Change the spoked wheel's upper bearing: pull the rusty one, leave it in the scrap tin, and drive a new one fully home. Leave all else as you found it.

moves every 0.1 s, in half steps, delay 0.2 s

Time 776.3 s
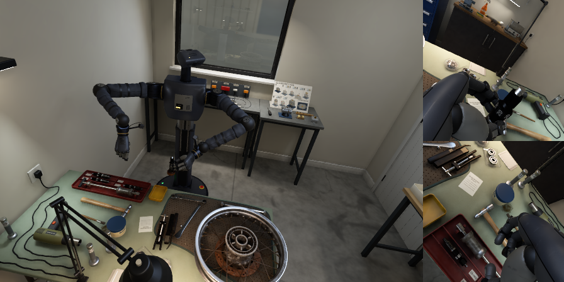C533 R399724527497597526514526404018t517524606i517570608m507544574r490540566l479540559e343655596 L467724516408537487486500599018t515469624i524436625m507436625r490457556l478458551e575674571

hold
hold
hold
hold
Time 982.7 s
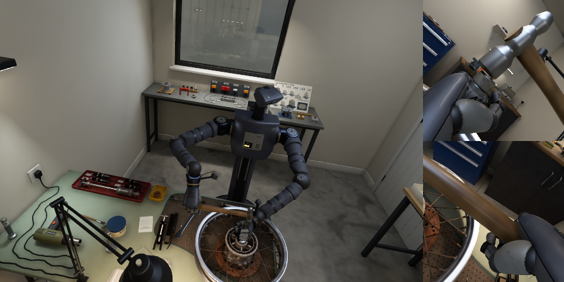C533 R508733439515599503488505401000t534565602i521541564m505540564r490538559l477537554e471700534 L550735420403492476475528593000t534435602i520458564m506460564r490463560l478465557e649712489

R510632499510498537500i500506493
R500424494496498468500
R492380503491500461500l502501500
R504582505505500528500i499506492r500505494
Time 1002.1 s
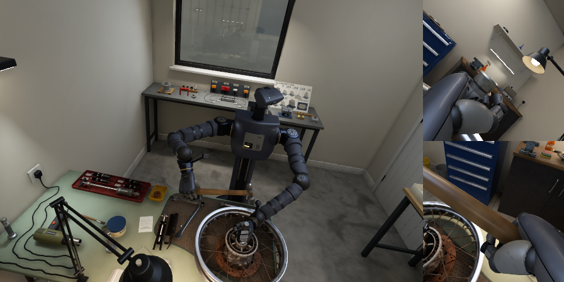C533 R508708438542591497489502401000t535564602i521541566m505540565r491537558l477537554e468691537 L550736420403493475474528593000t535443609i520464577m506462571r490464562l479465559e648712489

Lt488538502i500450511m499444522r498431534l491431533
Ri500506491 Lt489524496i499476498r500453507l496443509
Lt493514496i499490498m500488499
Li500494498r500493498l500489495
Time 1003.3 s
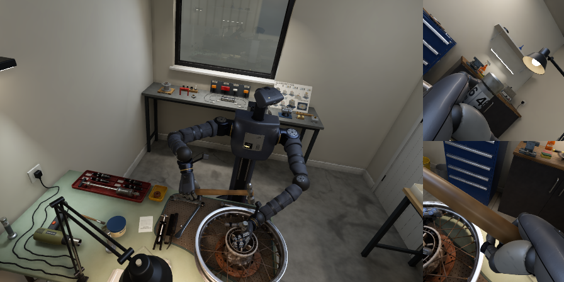C533 R508708438542591497489502401000t535564602i520540565m505539565r490537559l477537554e468691537 L550737419403492475474527593095t515509624i521402627m504397625r487397622l472398604e648713489

L533464510t500495500i500500499m500505500r500505500l500504502
L551458513i500499500m500501500
L564454517t500488501i500504501m500504500
L581458522t500498500i500501500m500501500e583458510
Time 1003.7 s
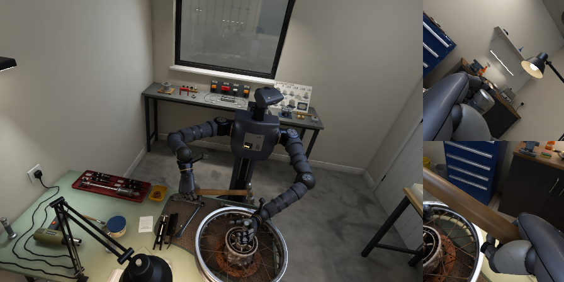C533 R508708438542591497489502401000t535564602i520540565m506539565r490537559l476538555e468691537 L556730421403492475474527593077t515499624i521408625m504407625r487407622l472406607e654709489

R501496504498498494500l502502499 L590462525t500501500i500501500m500502500
R506494504494496496500m499507493 L595464525501500502500
R513492502491490497500 L590466525504498507500
R522488503485482501500 L579466522510496518500
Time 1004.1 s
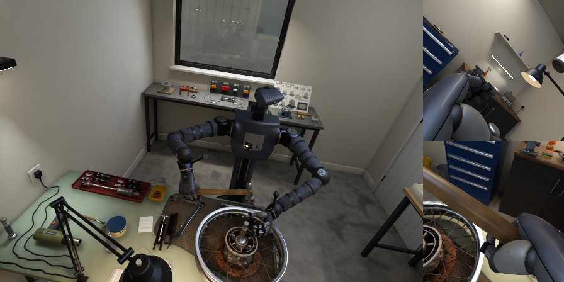C533 R508708438542591497490501401000t535564602i520540565m506539565r490537559l476538555e468691537 L574722425404492475474527593071t515495625i521409626m504409625r487409622l472407608e673701491

R531488504480474502500l503501499 L564468517519492532500t500496500i500503500m500505500r500505500l500507501
R536486507474468504500m500508494e494508508 L548474511530486547500e529508518
R540484508472466505500i500506490 L533476510540484556500t500496500i500503500m500505500r500505500e509514508
R540482508472464505500 L524478509544482563500t500496500i500503500m500504500r500504500e499520503
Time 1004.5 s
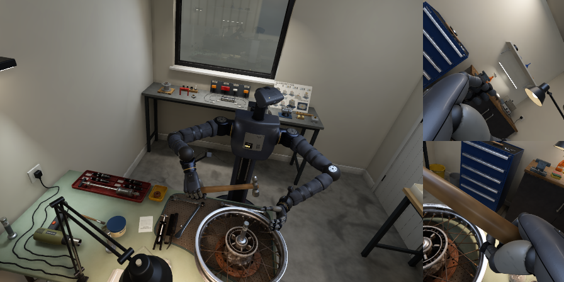C533 R513707439538592493506489401000t535564602i520540565m505539565r490537559l476537554e467693537 L591714429408478468465510593069t515495625i521410626m504411625r487411622l473412609e689698498

R542484507472464505500 L520482508548480568500t500496500i500504500e493520498
R544484506474464504500 L518486511550480570500t500497500m500502500e488516496
R542486507474464504500l502502499 L519490513550482568500t500499500i500499500
R543484509474462504500 L518492515550482568500t500492500i500503500m500503500
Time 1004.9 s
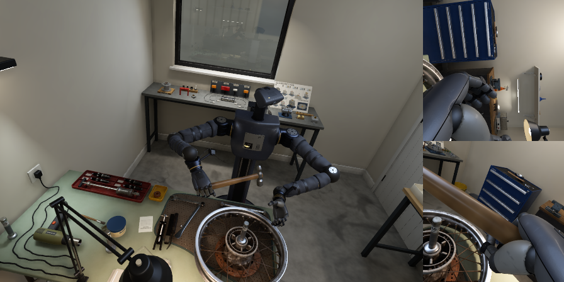C533 R523704439534593482535471411000t535564603i520540565m505539565r490537559l477537554e467694538 L597709430432453443460458582060t515490625i521415626m504416625r488416622l472414609e690701499

R543486509475462506500 L517494520552482567500t500500499i500499500m499500500
R542484507475464506500m500508495 L516496522554484566500t500494500i500504500m500502500
R542484507477464506500 L515498525554486566500t500504500i500501500m500499500
R542486507478464505500 L511498528554486566500
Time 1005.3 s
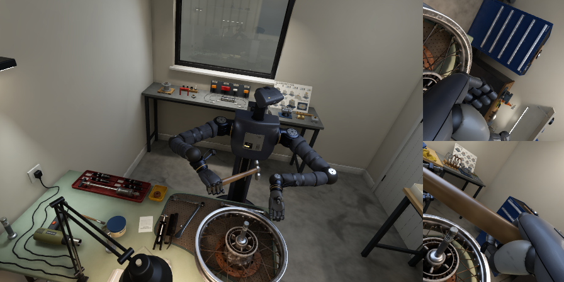C533 R532701440532591472561458433000t535564603i520540565m505539565r490537559l477537554e469698535 L603707433467455417484416552055t515486624i521416626m504418625r488416622l472414609e688704499

R542486507477464506500 L510496530556488566500
R540486508477464506500l502503499 L508494535557490563500e513490506
R540486508479464507500 L507492540559492563500
R542486507479464507500 L504490543561494562500
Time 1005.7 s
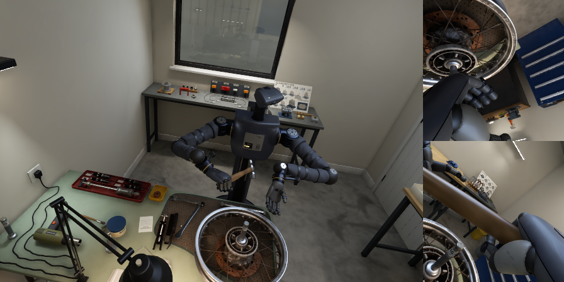C533 R541698441533586462580453463000t535564603i520540565m505539565r490537559l477537554e473701531 L606708438493485401529405512057t515489624i521417626m504417625r488416622l472414609e689705499

R540486508479464507500i500507491r499507495 L504488545561498562500
R535488505484468508500e525492475 L505482547562500560500
R529488505487476506500l501502499 L506478549562504560500
R518490504492484503500 L507472553562508560500
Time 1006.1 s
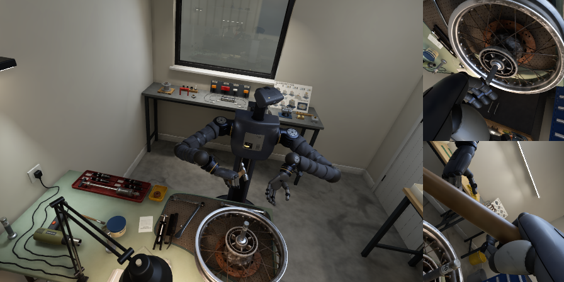C533 R551695442538581455589455496000t535564603i520540565m505539565r490537559l477537554e479703525 L607707448493529404569432475057t515489624i521417626m504417625r488416622l472414609e694704503

R510494505498490501500 L513468557564512559500
L516462560563518557500
L520456561561522556500
R500498500 L528452565559528556500
